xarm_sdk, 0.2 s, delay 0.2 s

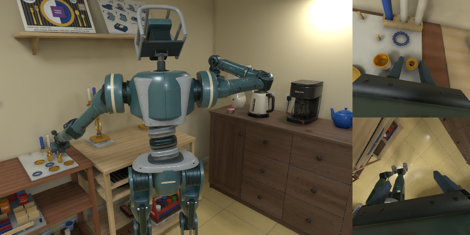R 299 -335 409, 0 0 -100, 0 -100 0, 110. L 528 659 33, 64 31 -71, 44 -90 0, 39. Base. Camera -1048 102 696, 95 -15 -28, -16 -99 -2
right.set_servo_cartesian([299.5, -334.8, 409.3, -179.8, 0.0, 0.0])
right.set_gripper_position(850)
left.set_servo_cartesian([528.2, 658.6, 33.1, -180.0, -45.1, 26.0])
left.set_gripper_position(304)
base.move(0.0, 0.0, 0.0)

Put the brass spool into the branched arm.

right.set_servo_cartesian([299.5, -335.1, 409.2, -179.8, 0.0, 0.0])
left.set_servo_cartesian([528.4, 658.7, 33.3, -180.0, -45.1, 26.0])
left.set_gripper_position(103)
base.move(0.3, -0.1, 0.0)
